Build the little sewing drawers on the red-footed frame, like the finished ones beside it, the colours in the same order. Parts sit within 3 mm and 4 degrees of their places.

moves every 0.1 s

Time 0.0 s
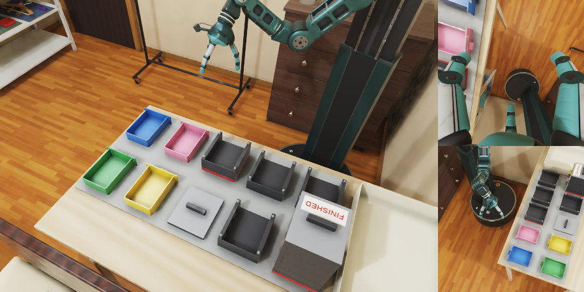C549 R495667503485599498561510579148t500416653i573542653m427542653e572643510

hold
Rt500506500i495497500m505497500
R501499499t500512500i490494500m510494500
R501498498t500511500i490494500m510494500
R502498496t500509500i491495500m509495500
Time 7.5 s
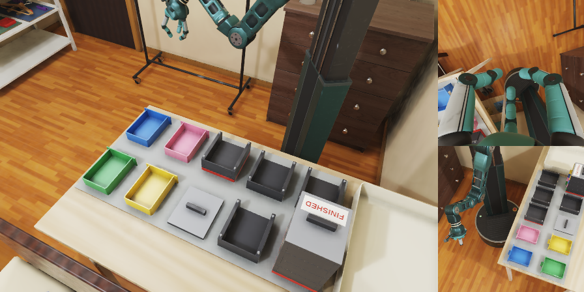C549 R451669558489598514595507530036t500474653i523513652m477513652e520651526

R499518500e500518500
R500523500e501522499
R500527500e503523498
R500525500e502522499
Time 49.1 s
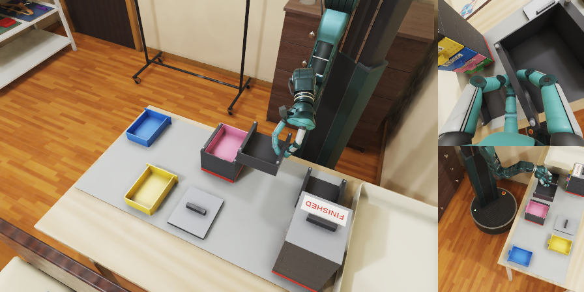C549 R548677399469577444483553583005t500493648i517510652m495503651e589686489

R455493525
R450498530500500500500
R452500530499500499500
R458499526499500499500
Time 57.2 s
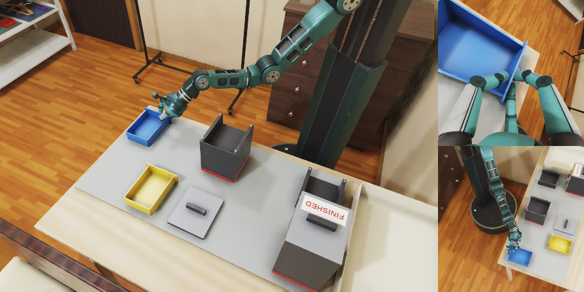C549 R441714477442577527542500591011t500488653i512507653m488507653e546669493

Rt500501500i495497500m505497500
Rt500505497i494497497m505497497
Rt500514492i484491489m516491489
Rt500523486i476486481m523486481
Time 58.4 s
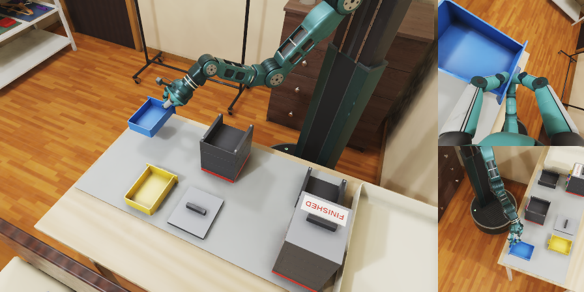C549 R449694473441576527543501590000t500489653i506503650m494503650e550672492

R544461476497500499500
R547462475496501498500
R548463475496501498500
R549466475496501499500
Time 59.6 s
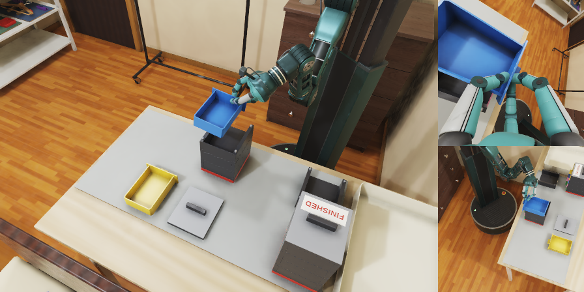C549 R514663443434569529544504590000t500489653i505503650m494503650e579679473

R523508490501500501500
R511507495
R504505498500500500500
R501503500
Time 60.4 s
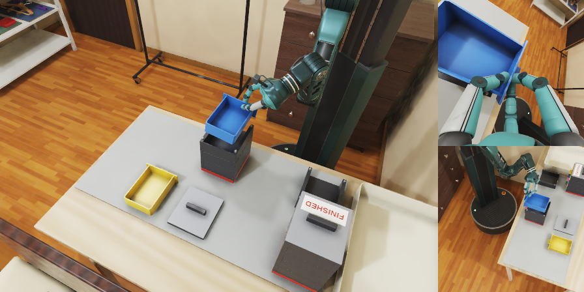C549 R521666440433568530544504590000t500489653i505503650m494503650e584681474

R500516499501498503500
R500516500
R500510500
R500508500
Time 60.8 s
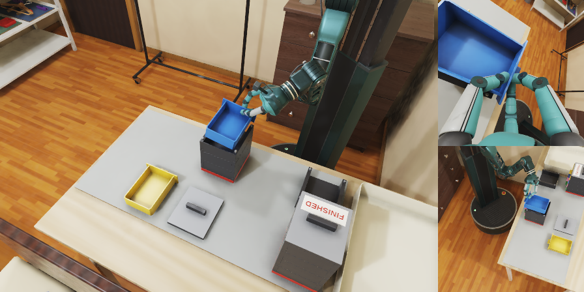C549 R521672440431566529542504591000t500489653i505503650m494503650e586683479

R500507500
R501506499
R503504498
R503503499499500499500
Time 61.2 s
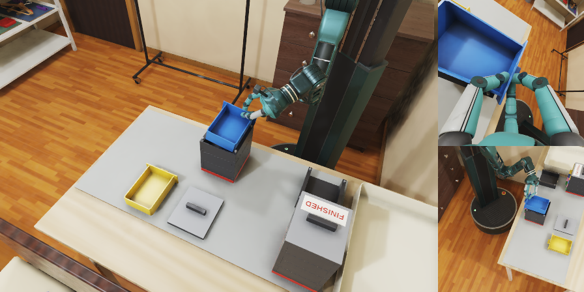C549 R522674439431566529542504591000t500489653i506503650m494503650e588684481

R501503500498500497500
R498504501497500494500
R497504501497500493500
R497506502497500494500
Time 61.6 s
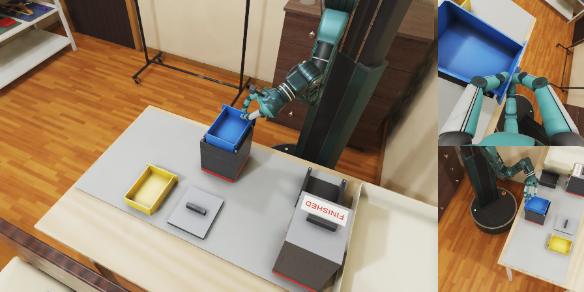C549 R521676440436572527543504590000t500489653i505503650m494503650e586684480

R498509501497500495500
R498512501498500497500
R498514501
R499513500
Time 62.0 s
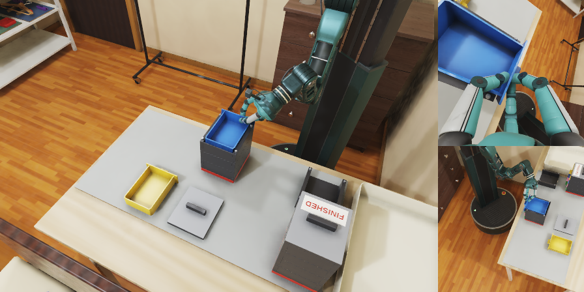C549 R520682440440576525543504590000t500489653i505503650m494503650e586684483

R499511498
R498507496
R498504495
R498501496
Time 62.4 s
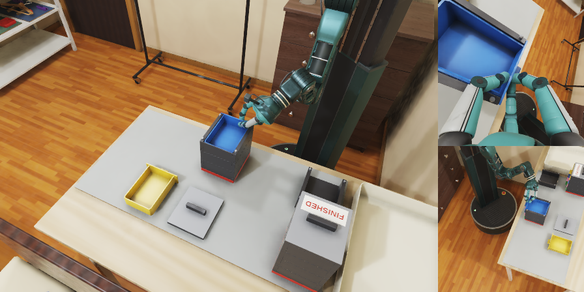C549 R520685438440576525543504590000t500489653i505503650m494503650e586685484

R499500497
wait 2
R499500498t500513493i488493492m512493492
R499501498t500499500i499500500m501500500
Ri501500500m499500500
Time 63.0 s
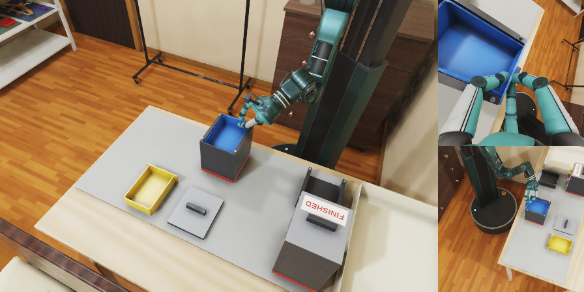C549 R520685438440576525543504590002t500487653i507504651m494504650e586685483

Rt500499500i501501500m499501500
Rt500499499i501501499m498501499
R498500499t500498499i502501499m498501500
R499494499t500491499i509505500m490506501
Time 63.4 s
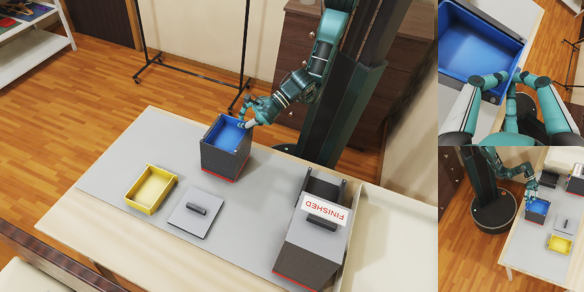C549 R519685438440576525543504590006t500486652i508505650m492505650e586685483

R500485499t500487500i516509501m483510502
R500476499t500490500i517510502m482510502
R503472499499499500500i509505502m491505502
R515478497497496500500i502501501m499501501
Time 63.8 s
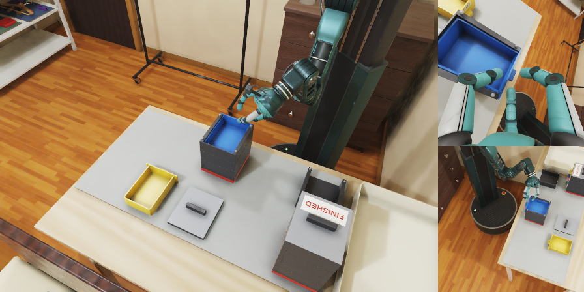C549 R520676437439576524542505591039t500474652i524514652m475515652e583682478

R530489493493493500500
R544501485488488500500
R551510477483484499500
R550517471480481497500
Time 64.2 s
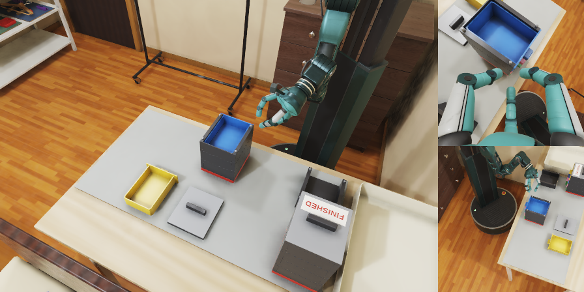C549 R539676429438578496523524594037t500473652i523513652m477513653e591686485

R545522465479480494500
R540525460482479492500
R537526457486479492500
R536526454491480492500
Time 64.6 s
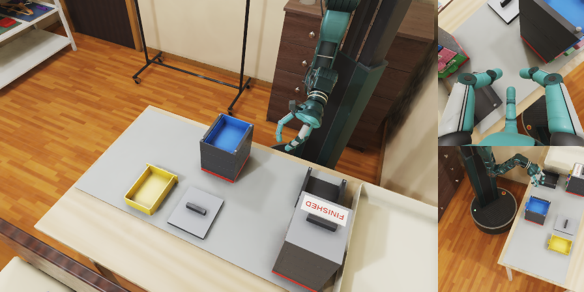C549 R557686412453579461500544590037t500473652i523513652m477513653e597689500

R536526453494482491500
R533524455496485491500
R529523460497488492500
R520520471498491495500
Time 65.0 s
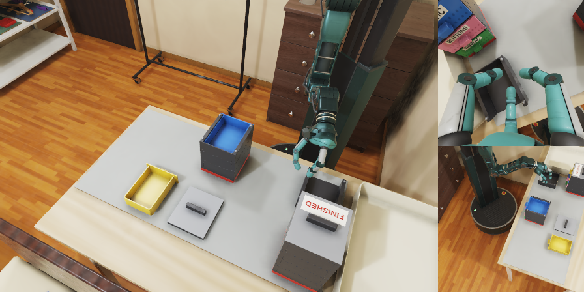C549 R571696394472582450487549586037t500473652i523513652m477513653e597688496

R511517483499495497500
R504512493499497498500
R502507498
R500504500
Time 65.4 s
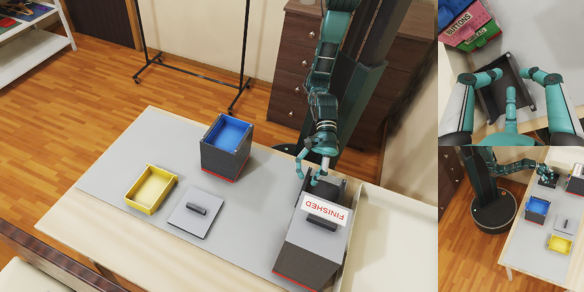C549 R574701391476582448485550585037t500473652i523513652m477513653e597688496

hold
hold
hold
R499507501
R499515501
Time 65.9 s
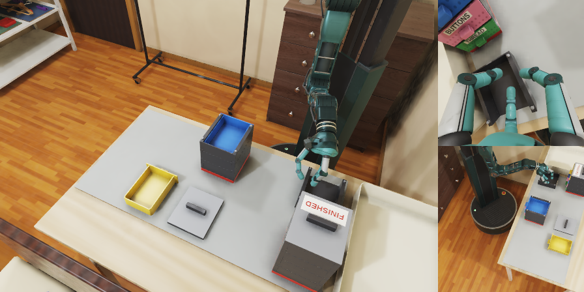C549 R574702391476582448485550585037t500473652i523513652m477513653e597688496

R500525501
R500529501
R501524501
R500514500
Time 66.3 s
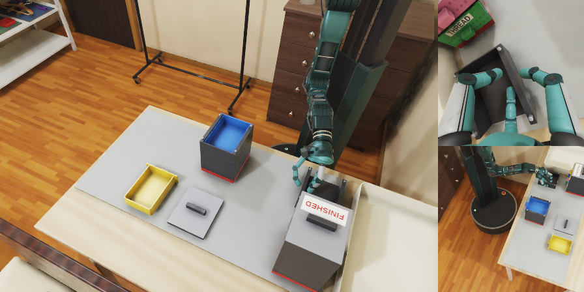C549 R573712391476582448485550585037t500473652i523513652m477513653e598689500

R500506500
hold
hold
hold
Rt500504500i496498500m505497500
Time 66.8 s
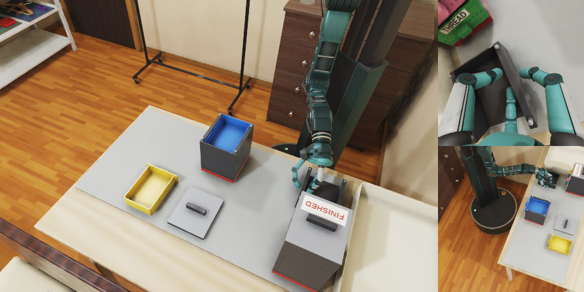C549 R573714391476582448485550585037t500474652i523513652m477513653e598689500

hold
Rt500504500
Rt500504500i496498500m505497500
Rt500504500i496498500m505497500
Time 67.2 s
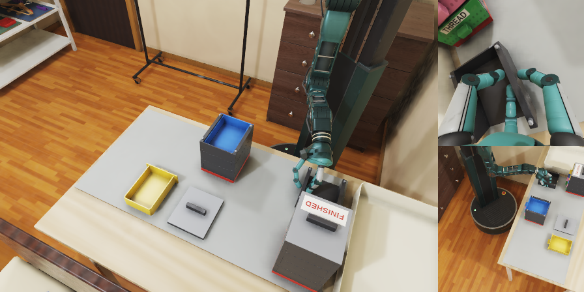C549 R573714391476582448485550585025t500479652i519511652m483510653e598689500

Rt500504500m505497500
Rt500504500i499499500m505497500
Rt500504500i501500500m505497500
Rt500504500m505497500
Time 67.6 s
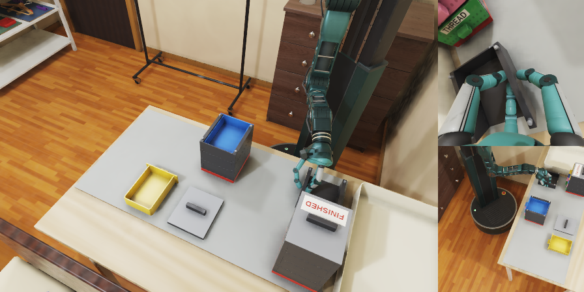C549 R573714391476582448485550585017t500484652i518510652m488507653e598689500

Rt500504500m501500499
Rt500504500
Rt500504500
Rt500505500
Rt500505500
R500500500t500505500
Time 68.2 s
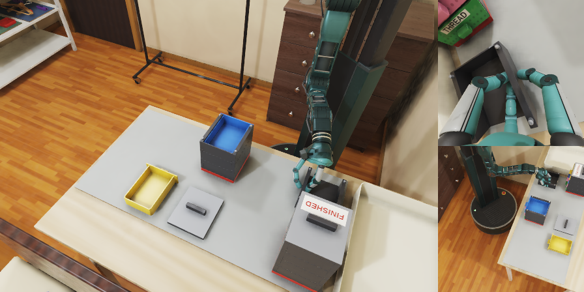C549 R574714391476582448485550585014t500490653i519511653m488507652e598689500

Rt500501499i498499499m501500500
Rt500509495i487492494m511494494
Rt500517489i476487486m521488486
Rt500519488i474485484m522487484
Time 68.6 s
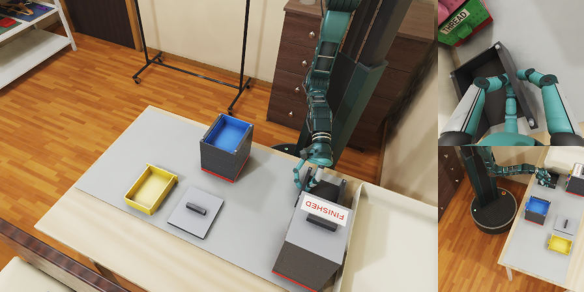C549 R573714391476582448485550585006t500494651i517510652m494504649e598689500

Rt500514492i479488488m514492491
R500496500m514492490
R500489500
R496479501i480488488
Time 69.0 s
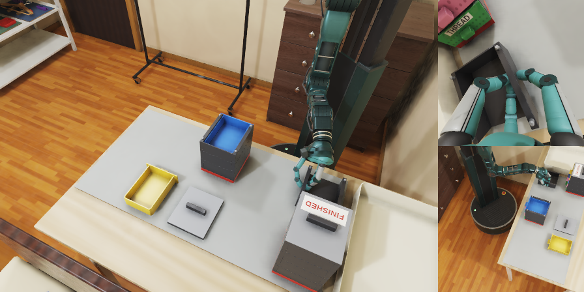C549 R573711391476582448485550585006t500494651i517510652m494504649e598689500

R490470504
R478464508500501499500t500516490i477487486m517490488
R465461513t500518488i474485483m519489485
R456460516500500499500t500520487i472484481m521488483
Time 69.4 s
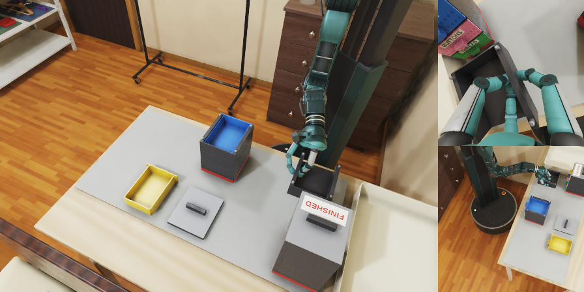C549 R562696395476582448486550585005t500494651i517510652m494503649e595688496

R453460518499500499500
R453460520498500499500
R454460520498501499500
R455459521498501499500
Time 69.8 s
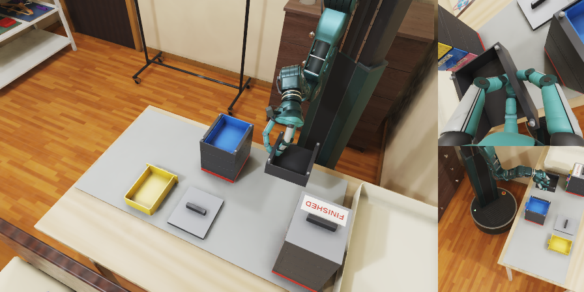C549 R542678403477581446487553584005t500494651i517510652m494503649e586686489

R454460522498501498500
R452464524
R450470526
R448477528502500500500
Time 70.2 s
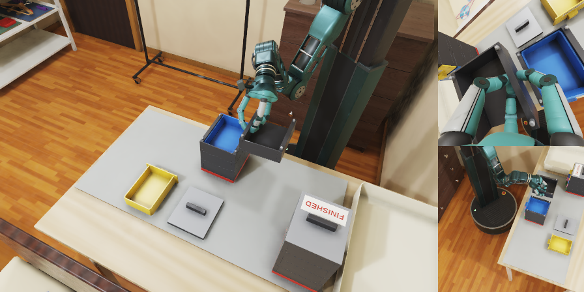C549 R521664413478580445488554583005t500494651i517510652m494503649e568680484

R446485529
R447494528502501500500
R451502526
R461507521501501500500
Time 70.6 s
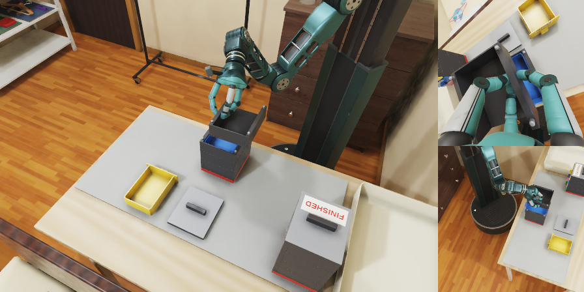C549 R502662424478582447489552585005t500494651i517510652m494503649e553673487

R474508514
R486508508
R494506503
R499504501
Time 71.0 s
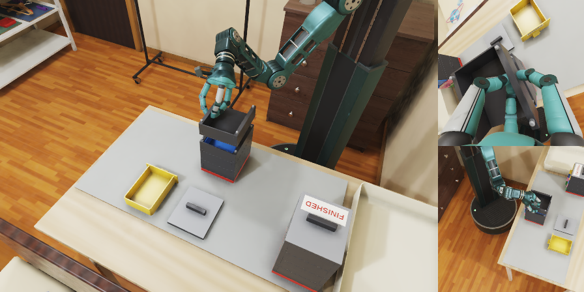C549 R494666428478582447489552585005t500494651i517510652m494503649e551672490

hold
hold
hold
R501507499501501502500
R502513498501501503500
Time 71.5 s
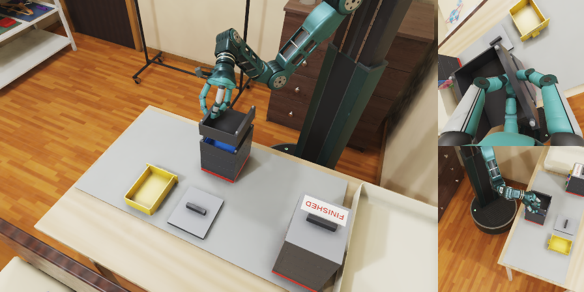C549 R494667428476582448489551585005t500494651i517510652m494503649e552673490

R502512498501501503500
R501507499
R501505500500500500500
R500504501
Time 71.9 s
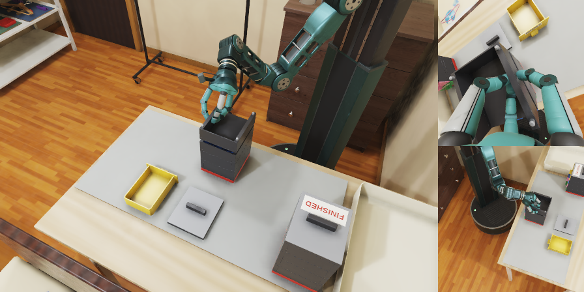C549 R494671427474582449488550586005t500494651i517510652m494503649e555675490

R499504501
R500505500
R500505500
R500504500
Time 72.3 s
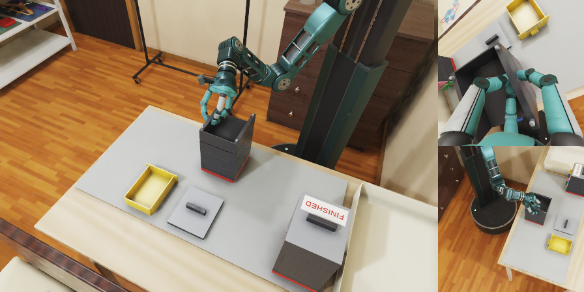C549 R494673427474582449488550586005t500494651i517510652m494503649e556675491

R500503500
hold
hold
R500500500t500516489i475486484m518490486
Rt500502495i486492492m505497495
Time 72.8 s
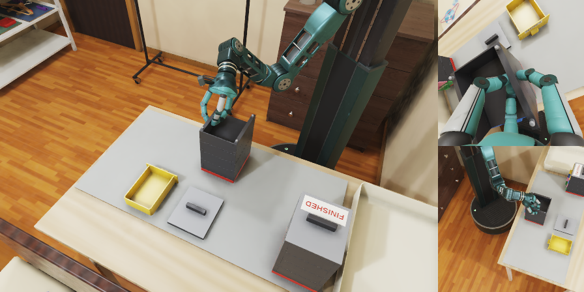C549 R494674427474582449488550586005t500494651i517510652m494503649e556675491

Rt500486500i500500499m489506502
Rt500481502i506503501m483510504
Rt500480503i506504501m481511504
R501498500t500489502i506504502m488507503
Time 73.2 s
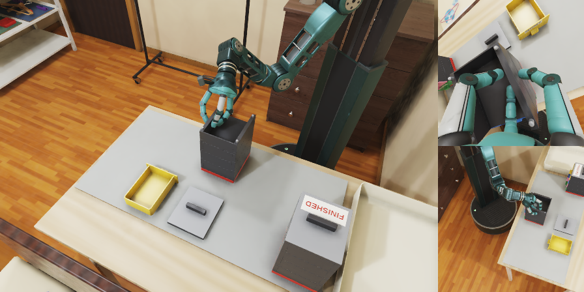C549 R494674427474582449488550586035t500474652i522513652m478513652e556675491

R500493500t500497501i503501501m496502501
R500487500t500501500
R500478500
R501472499m501499500
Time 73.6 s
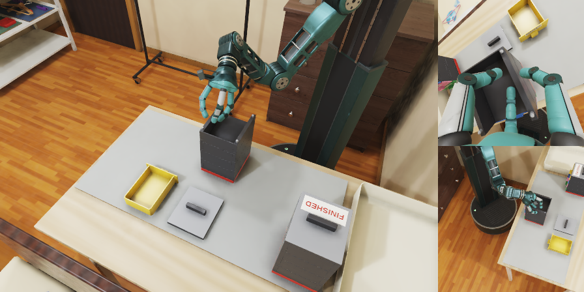C549 R494667427474582449488550586038t500473653i523514653m476514653e553674490

R509474495500497498500
R519479489501493496500
R532483482503488494500
R541485477504484491500
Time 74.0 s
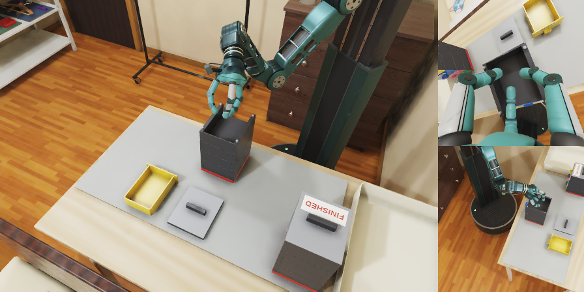C549 R505658422486584448481549585037t500473653i523514653m477513653e549669485

R543488476505483492500
R538490479506484494500
R528493485505488496500
R518496491503492497500
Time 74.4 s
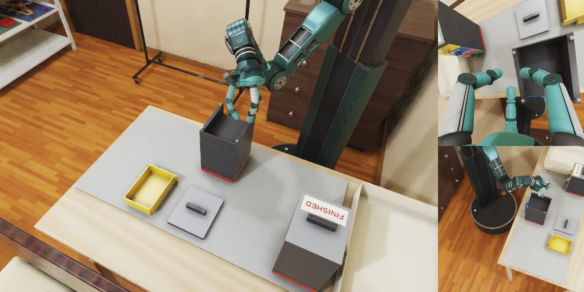C549 R520654414503589454467544583037t500473653i523514653m477513653e547664477

R510499495501496498500
R505500498501498499500
R502500499
hold
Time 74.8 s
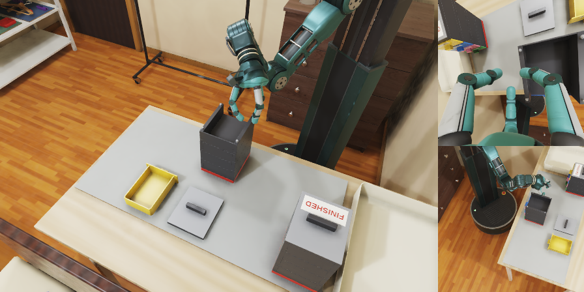C549 R522654414505589455465544583037t500473653i523514653m477513653e547663475

hold
hold
B498500496
B493500484
B485500465
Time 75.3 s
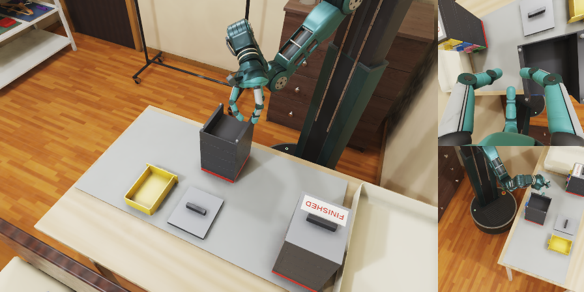C549 R522655415505589455466544583037t500473653i523514653m477513653e547663476

R501499502 B478501445
B473502429
R501498504 B470503420
B469503419
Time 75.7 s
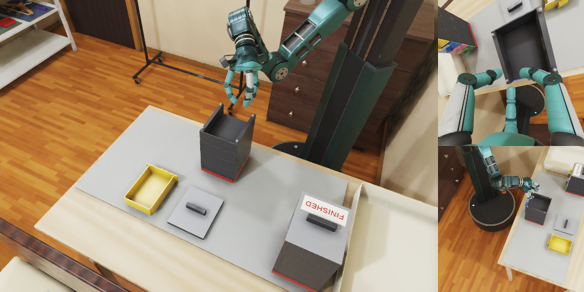C549 R517654436498589455479544588037t500473653i523514653m477513653e551663492

B471503424
R500501498 B475503435
B481502451
R499501498 B488502471
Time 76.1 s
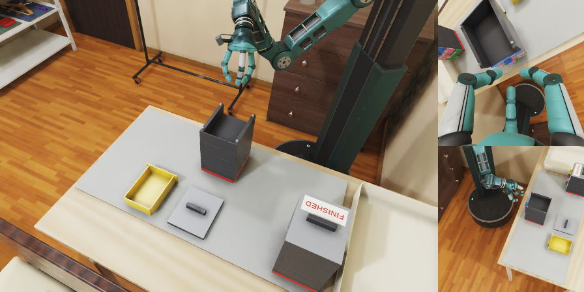C549 R513654460490589456495544590037t500473653i523514653m477513653e557663509

B498502489
R498501497 B508502499
B518502503
R497502499 B527502504
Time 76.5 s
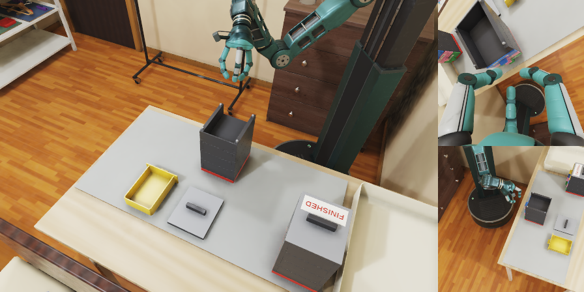C549 R510654462489589456497544590037t500473653i523514653m477513653e555663510

B537502503
B546502501
B553502500
B559502499
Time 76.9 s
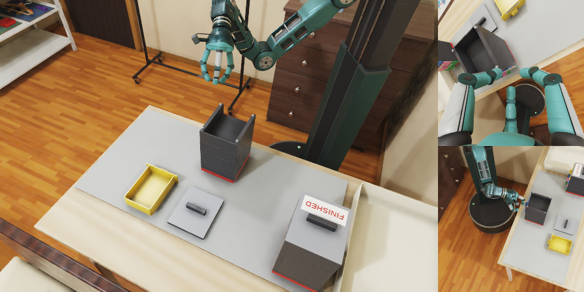C549 R495654459489589456496544590037t500473653i523514653m477513653e537663507

B564501498
B567501497
B569501497
B570501498
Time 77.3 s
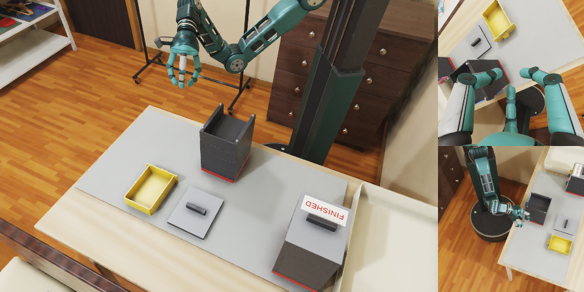C549 R464654453489589456496544590037t500473653i523514653m477513653e509663502

B570501498
B567501498
B562500497
B557500496
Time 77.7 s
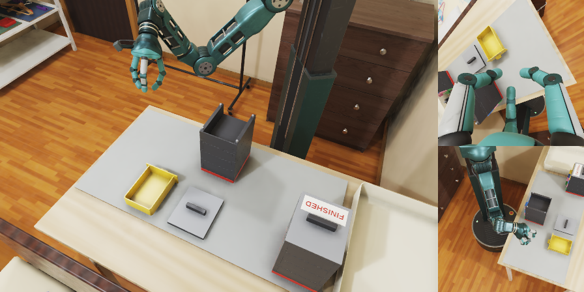C549 R435655448490589456496544590037t500473653i523514653m477513653e480663497

B551500497
B544500498
B534500498
B525500498
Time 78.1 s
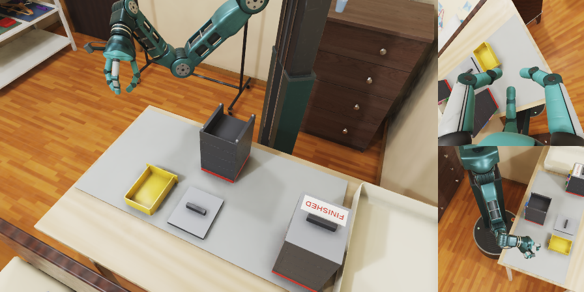C549 R416655444490589456496544590037t500473653i523514653m477513653e462663494

B515500498
hold
hold
hold
